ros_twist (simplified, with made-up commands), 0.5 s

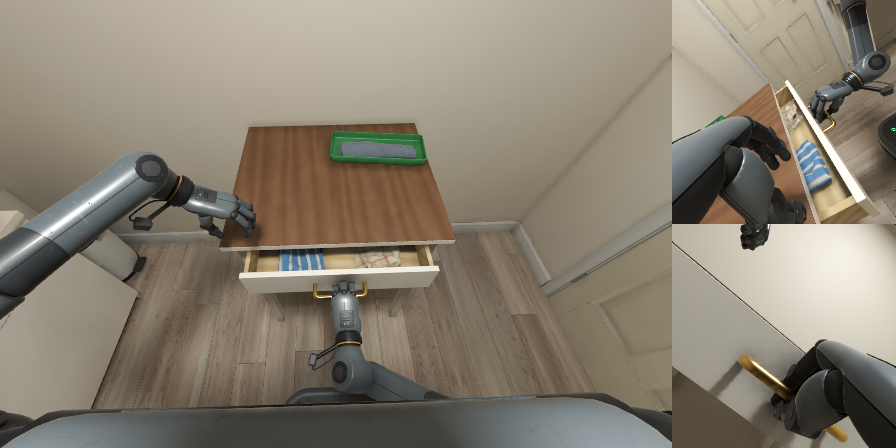R 424 -20 708, 77 -1 -63, 63 2 77, 0, tips 16 41 122, 24 49 123, 6 47 122, -13 50 119. L 497 234 903, 1 -5 -100, -9 99 -5, 50, tips 17 -14 123, 27 -80 125, 6 -80 124, -16 -80 121. Base. Head -2 54. Camera 122 -2 1440, 59 -2 -81, -3 -100 0

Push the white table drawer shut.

right_twist: {linear: {x: 0.053, y: 0.000, z: -0.003}, angular: {x: 0.00, y: 0.00, z: 0.00}}
right_gripper: {position: 0.000}
right_thumb: {thumb_x: 0.000, thumb_y: 0.000, thumb_z: 0.000}
right_index: {index_x: 0.000, index_y: 0.000, index_z: 0.000}
right_middle: {middle_x: 0.000, middle_y: 0.000, middle_z: 0.000}
right_ring: {ring_x: 0.000, ring_y: 0.000, ring_z: 0.000}
left_twist: {linear: {x: 0.000, y: 0.000, z: 0.000}, angular: {x: 0.00, y: 0.00, z: 0.00}}
left_gripper: {position: 0.050}
left_thumb: {thumb_x: 0.000, thumb_y: 0.000, thumb_z: 0.000}
left_index: {index_x: 0.000, index_y: 0.000, index_z: 0.000}
left_middle: {middle_x: 0.000, middle_y: 0.000, middle_z: 0.000}
left_ring: {ring_x: 0.000, ring_y: 0.000, ring_z: 0.000}
cmd_vel: {linear: {x: 0.000, y: 0.000}, angular: {z: 0.000}}
head: {pan: 0.00, tilt: 0.00}
